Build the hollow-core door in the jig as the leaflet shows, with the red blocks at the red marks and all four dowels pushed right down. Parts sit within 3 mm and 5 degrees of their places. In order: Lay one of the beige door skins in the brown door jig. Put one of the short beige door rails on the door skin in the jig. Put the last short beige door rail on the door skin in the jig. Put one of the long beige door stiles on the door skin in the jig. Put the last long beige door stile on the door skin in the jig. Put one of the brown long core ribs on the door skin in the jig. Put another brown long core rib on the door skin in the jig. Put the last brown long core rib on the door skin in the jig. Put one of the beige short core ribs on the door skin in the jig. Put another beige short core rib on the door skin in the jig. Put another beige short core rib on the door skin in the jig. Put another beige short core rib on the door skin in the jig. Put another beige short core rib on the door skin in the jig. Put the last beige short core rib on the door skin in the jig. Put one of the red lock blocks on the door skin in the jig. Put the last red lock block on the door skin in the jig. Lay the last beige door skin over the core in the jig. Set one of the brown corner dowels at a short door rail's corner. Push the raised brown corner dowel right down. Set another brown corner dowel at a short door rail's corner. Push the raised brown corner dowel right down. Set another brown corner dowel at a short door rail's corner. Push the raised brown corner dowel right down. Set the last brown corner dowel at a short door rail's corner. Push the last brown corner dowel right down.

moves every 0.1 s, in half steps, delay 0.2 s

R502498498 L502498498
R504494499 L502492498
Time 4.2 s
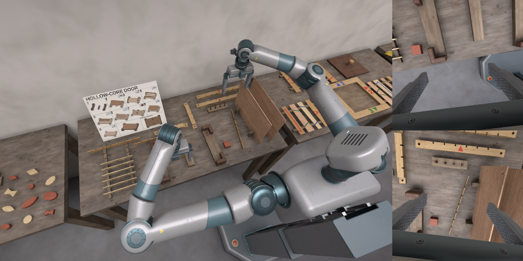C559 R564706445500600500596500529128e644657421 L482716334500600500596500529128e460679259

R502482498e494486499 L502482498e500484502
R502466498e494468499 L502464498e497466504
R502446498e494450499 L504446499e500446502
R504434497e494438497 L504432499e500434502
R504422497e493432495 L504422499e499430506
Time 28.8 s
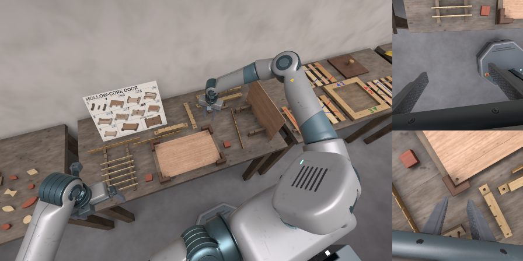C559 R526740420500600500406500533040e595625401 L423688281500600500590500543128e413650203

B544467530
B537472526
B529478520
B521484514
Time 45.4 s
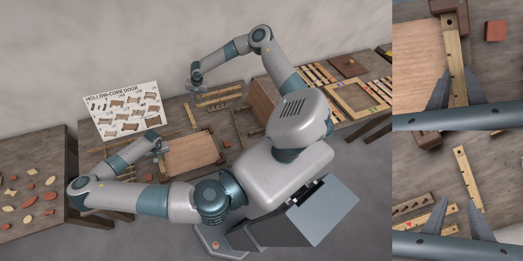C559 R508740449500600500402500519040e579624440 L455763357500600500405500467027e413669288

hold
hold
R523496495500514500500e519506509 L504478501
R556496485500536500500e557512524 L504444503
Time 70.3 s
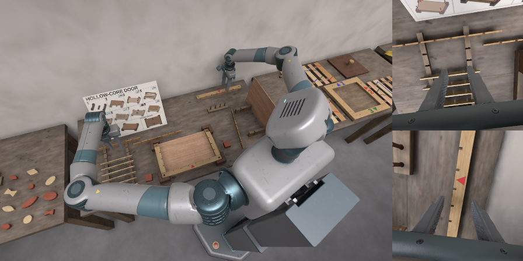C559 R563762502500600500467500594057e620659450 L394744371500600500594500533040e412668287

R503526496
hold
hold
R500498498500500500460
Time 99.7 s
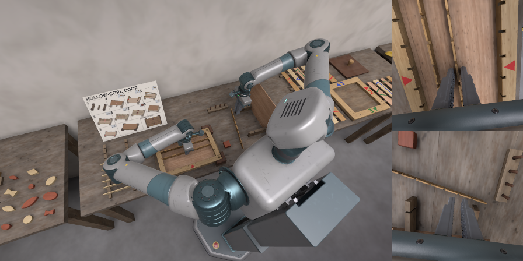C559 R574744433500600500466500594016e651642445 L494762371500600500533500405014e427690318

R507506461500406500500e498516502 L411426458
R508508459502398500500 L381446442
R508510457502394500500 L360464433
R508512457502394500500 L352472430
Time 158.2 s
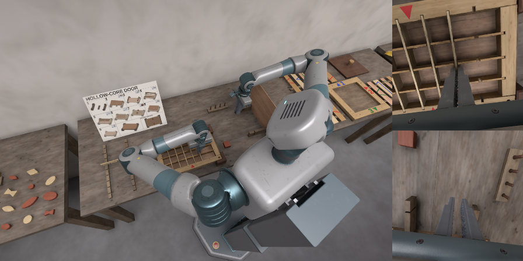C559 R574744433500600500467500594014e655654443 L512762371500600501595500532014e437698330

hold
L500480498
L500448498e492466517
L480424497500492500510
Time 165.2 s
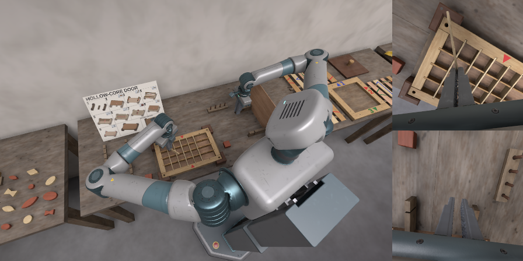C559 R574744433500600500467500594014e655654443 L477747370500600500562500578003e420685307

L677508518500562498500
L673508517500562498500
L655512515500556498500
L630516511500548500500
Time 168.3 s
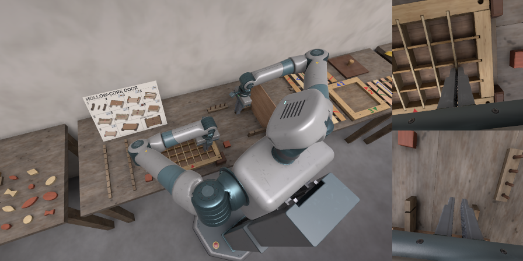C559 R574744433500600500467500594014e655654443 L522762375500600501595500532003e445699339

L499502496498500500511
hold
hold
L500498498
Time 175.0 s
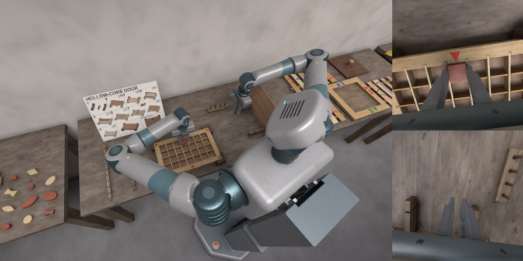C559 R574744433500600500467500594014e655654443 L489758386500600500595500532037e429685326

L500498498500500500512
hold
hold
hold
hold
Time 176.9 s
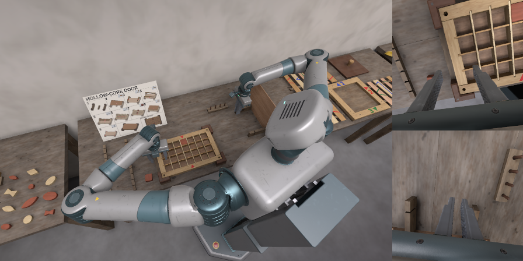C559 R574744433500600500467500594014e655654443 L452745346501600500597499524064e412668272

L443524430500504500500
L471522462
L486514484
hold
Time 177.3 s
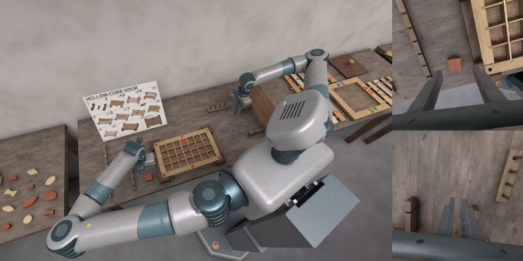C559 R574744433500600500467500594014e655654443 L441749333501600501598499521064e413665254

hold
hold
hold
hold
hold
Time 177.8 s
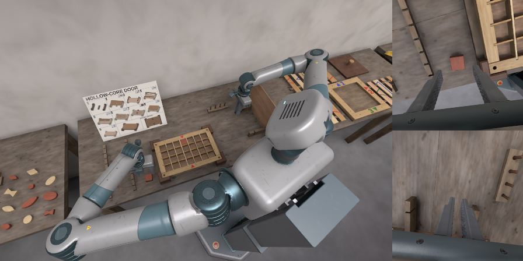C559 R574744433500600500467500594014e655654444 L440749333500600500598500521064e414665253

L504498501
L506498501
hold
hold
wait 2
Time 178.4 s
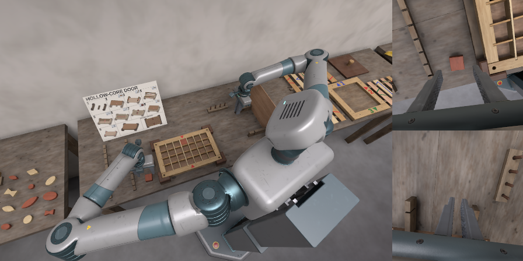C559 R574744433500600500467500594014e655654444 L441749333500600500598500521064e414665254

L500530500
L498564500498500502500
L498588500
L500590498
L500572498
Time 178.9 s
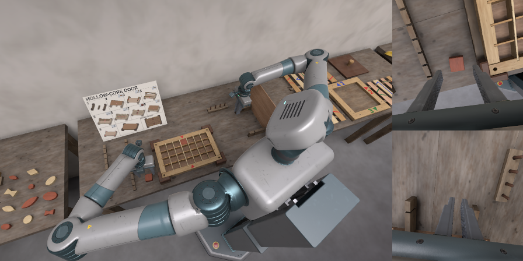C559 R574744433500600500467500594014e655654444 L441753333500600500598500521064e414667254

L500550498
L502526498
hold
hold
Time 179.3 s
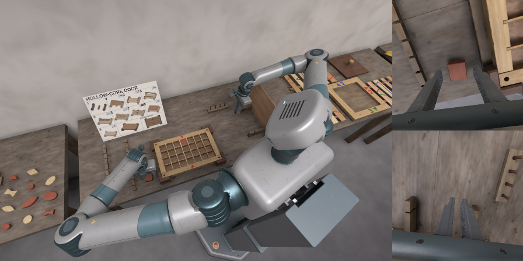C559 R574744433500600500467500594014e655654444 L440766333500600499598500521064e414673257

L500500500500500500460
L500498500500500500460
L500498500500500500460
L502498498502500500490
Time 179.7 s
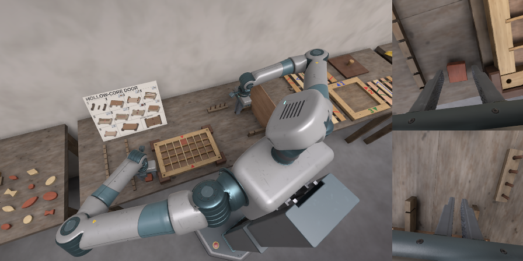C559 R574744433500600500467500594014e655654443 L440767333500600499598500521044e414673257

L502498498502500500490
L502498498500500500490
hold
hold
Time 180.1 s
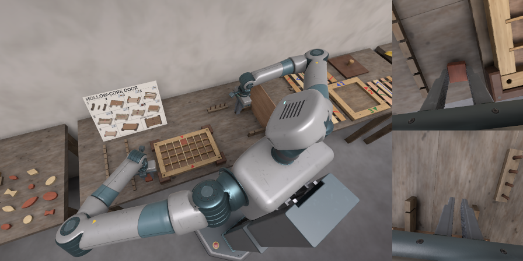C559 R574744433500600500467500594014e655654444 L440767333500600500598500521037e414673257

hold
hold
hold
hold
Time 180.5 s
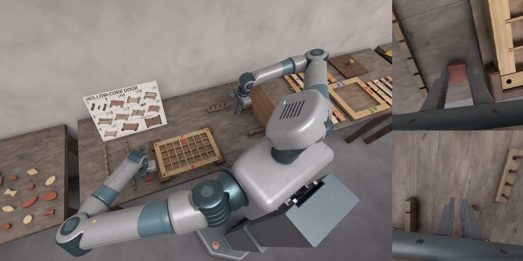C559 R574744433500600500467500594014e655654444 L440767333500600499598500521037e414673257

L500464498
L502430498e495468493
L510396501
L527386508500498500500
L566404523500496500500
L604432538500494500500
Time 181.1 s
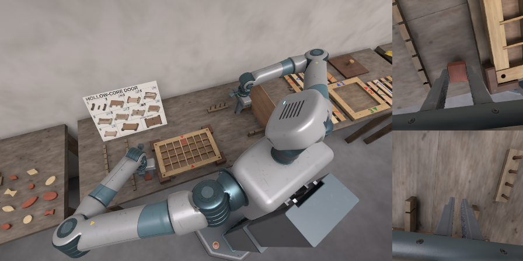C559 R574744433500600500467500594014e655654444 L441759333500600500598500521037e414669256

L637460551500492500500e491524628
L652478559500492500500e496538653
L659488560500490498500e506544668
L661496560500490498500e520550682
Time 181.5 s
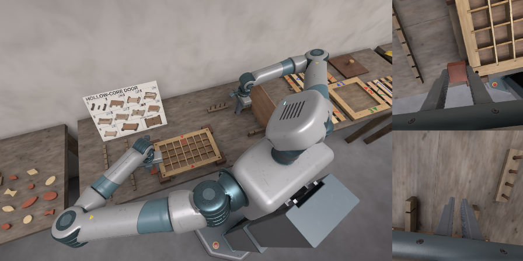C559 R574744433500600500467500594014e655654443 L457746339499600500597501524037e412670271

L662504558500490498500
L658510557500492498500
L638516551500492498500
L612522539
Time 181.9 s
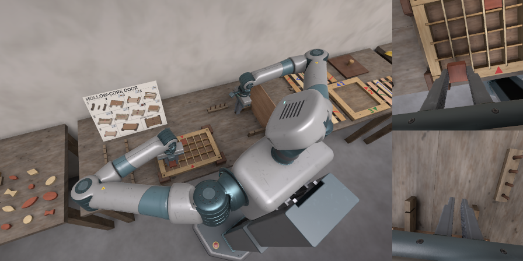C559 R574744433500600500467500594014e655654444 L482746349500600500596501529037e416678301

L573530524
L541534512502498500500
L518528502
hold
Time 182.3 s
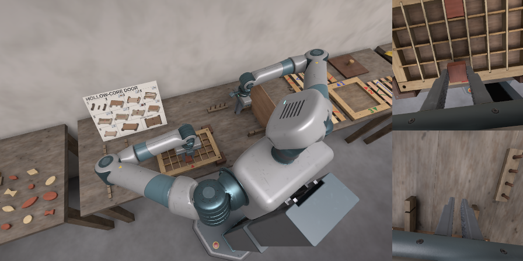C559 R574744433500600500467500594014e655654443 L498749355500600499595500532037e423685315

hold
L500500498
hold
hold
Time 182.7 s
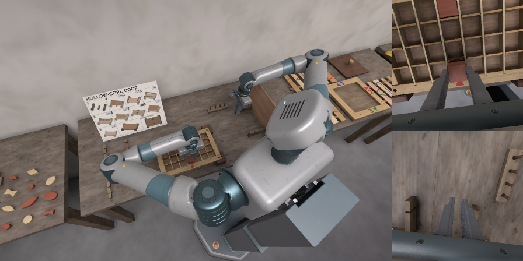C559 R574744433500600500467500594014e655654443 L500753355500600500595500533037e425688317

hold
hold
L496498497
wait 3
L501500496
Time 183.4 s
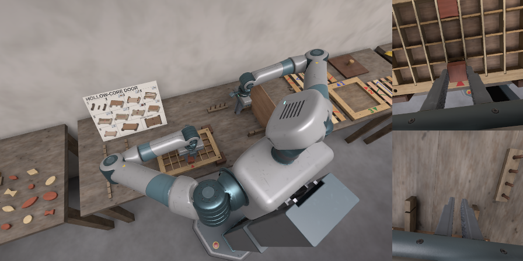C559 R574744433500600500467500594014e655654443 L500753356500600500595500533037e425688317

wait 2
L501502496500500498500
L501506496
L501514496
L501520496
L500526498
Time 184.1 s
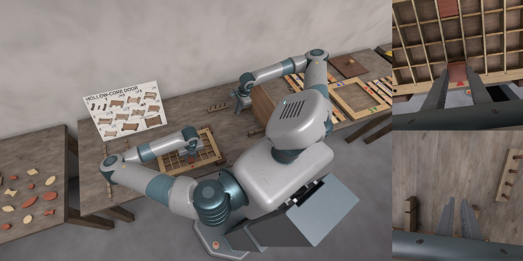C559 R574744433500600500467500594014e655654443 L500753355500600500595500533037e425688316

L500526498
L500520498
hold
hold
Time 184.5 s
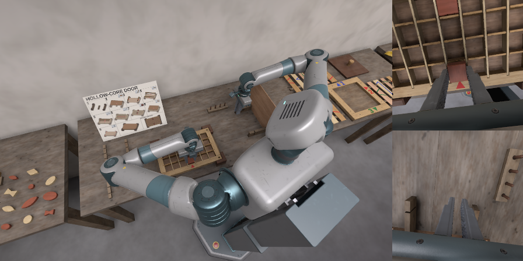C559 R574744433500600500467500594014e655654443 L500757355501600500595499532037e425691314

hold
hold
L500498498500500500512
hold
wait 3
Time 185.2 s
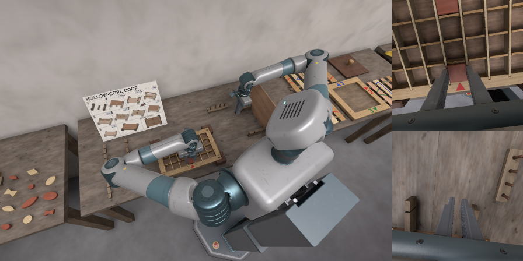C559 R574744433500600500467500594014e655654443 L500758355501600500595499532037e425691314

hold
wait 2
L500462498
L500428498e489452519
L500406500
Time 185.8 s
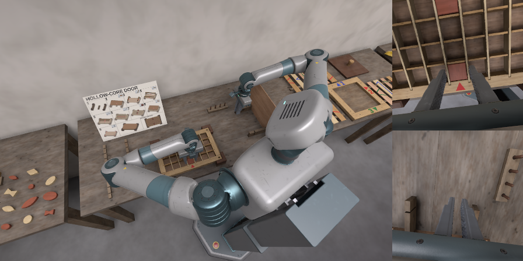C559 R574744433500600500467500594014e655654443 L500758355501600500595499532049e425691314

L500410500
L498438500500500502500
L498466498
hold
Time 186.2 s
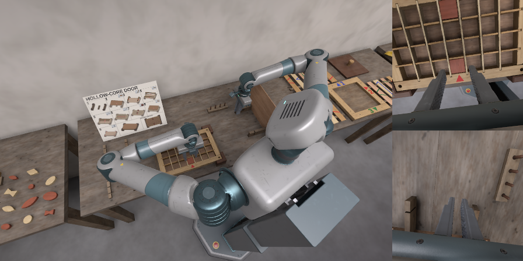C559 R574744433500600500467500594014e655654443 L500744355500600500595500533049e424682318

hold
hold
hold
B499502498
B494509494
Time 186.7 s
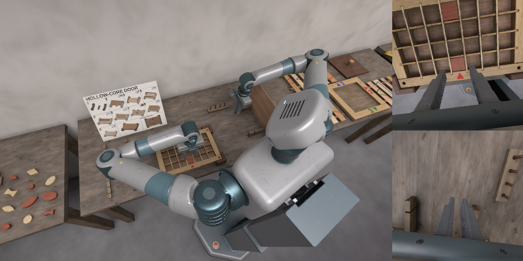C559 R574744433500600500467500594014e655654443 L500742355500600500595500532049e424681319

B488520488
B482531482
B477540477
L497498492 B472548473
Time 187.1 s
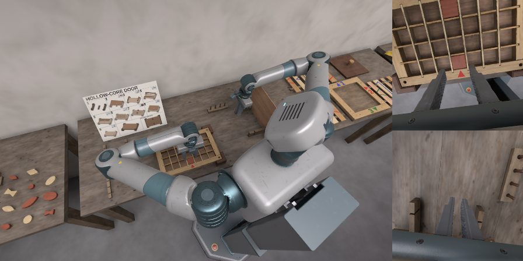C559 R575745426500600500470500595014e656654433 L498743351499600500596501529049e421681316

B469554469
B468557466
B467558465
B467558466
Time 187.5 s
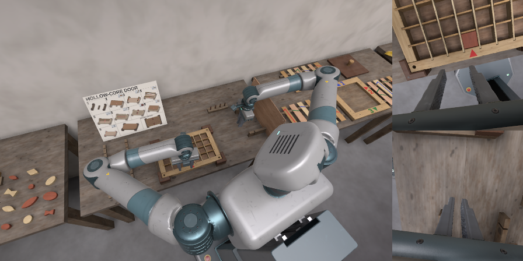C559 R575744406500600500477500597014e656654412 L493742336500600500597500522049e414681309

B468556467
B471551469
B474545473
B479537479
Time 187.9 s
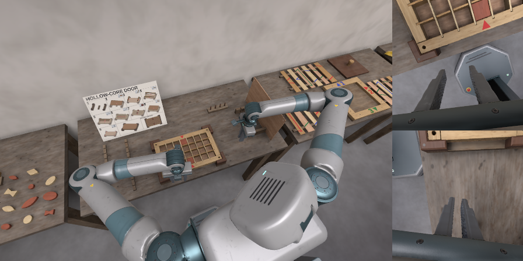C559 R573744378500600500488500599014e655654371 L483742318500600500599500511049e402681300

B484527484
B490516490
B496507496
hold
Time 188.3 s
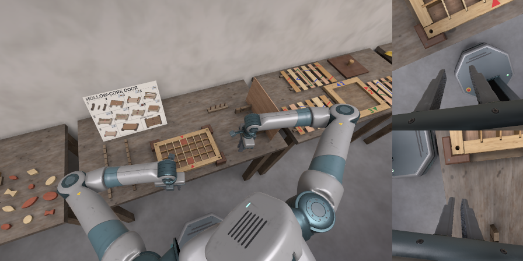C559 R570744366500600500493500600014e652654357 L478742311500600500600500507049e396681296

hold
hold
hold
hold
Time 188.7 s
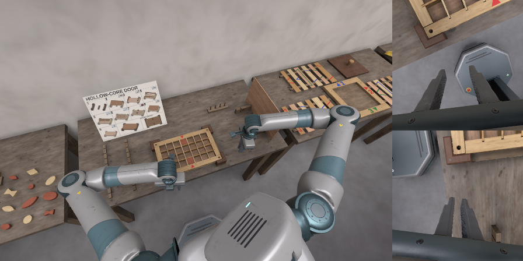C559 R571744366500600500493500600014e652654354 L479743311500600500600500506049e395681295

hold
hold
hold
hold
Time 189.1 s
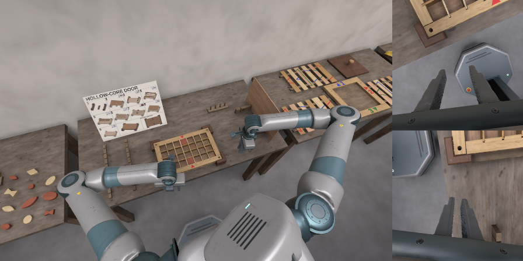C559 R570744366500600500493500600014e652654354 L478742310500600500600500506049e396681296

hold
R517478524503514504536
R533456555507528511500
R555432590512546518500
R568416608513556522500
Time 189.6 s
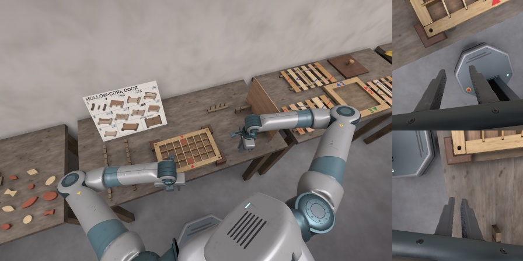C559 R571743367499600501496499600034e655653352 L478742311500600500600500506049e395681296

R577408619515560522500
R578406625515562524500
R580406630517564522500
R581410630517566522500e541480453
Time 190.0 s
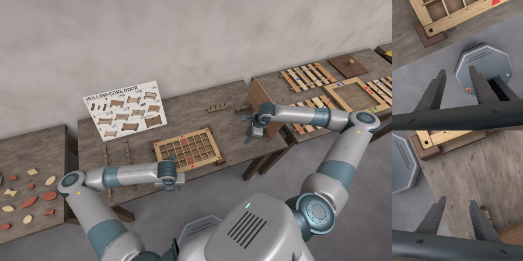C559 R582731384489599509526494596050e667650341 L479742310500600500600500506049e395681295

R583412632517566524500
R585414632517568524500
R587416635517568524500
R589418637519570525500
